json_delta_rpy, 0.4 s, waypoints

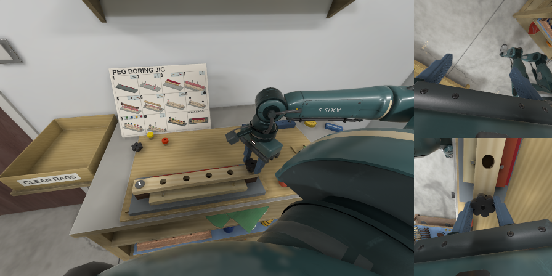R 269 -348 105, 0 0 -100, 99 -10 0, 40. L 271 514 289, 0 0 -100, 0 -100 0, 110. Base. Head -36 42. Camera 97 -49 497, 60 -44 -67, -59 -81 0

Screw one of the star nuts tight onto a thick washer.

{"right": {"position": {"x": 0.1, "y": -0.1, "z": -0.1}, "rotation": {"roll": 0.0, "pitch": 0.0, "yaw": -2.9}, "grip": 0.48}, "left": {"position": {"x": 0.0, "y": 0.1, "z": -0.1}}, "base": {"forward": -0.2, "left": -0.1, "turn_left": 0.0}}
